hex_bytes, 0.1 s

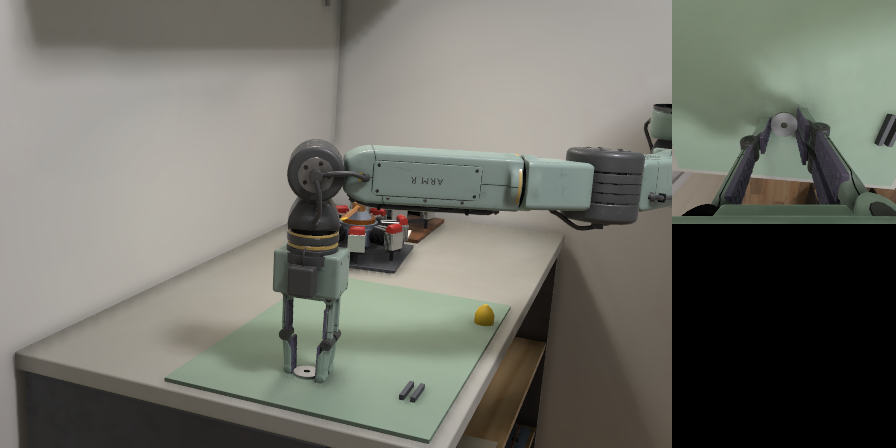R -15 417 966, 0 100 0, 96 0 -27, 32. Base. Camera 442, 1 24 97, 100 -5 0

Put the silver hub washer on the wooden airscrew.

8008007CC800800800D2F800800800
